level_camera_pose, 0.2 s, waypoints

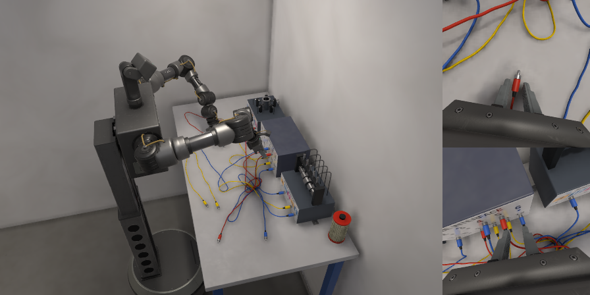R 170 1266 1335, 46 89 4, 8 0 -100, 26. L -61 1395 1575, 31 89 -34, -74 0 -67, 26. Base. Camera 1413, -3 67 74, 100 4 0
R543817584546589504508500400026 L485849644531589466426500433026 B500500500

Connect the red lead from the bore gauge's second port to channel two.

R542818574545589496491500400026 L485849644530589466426500433000
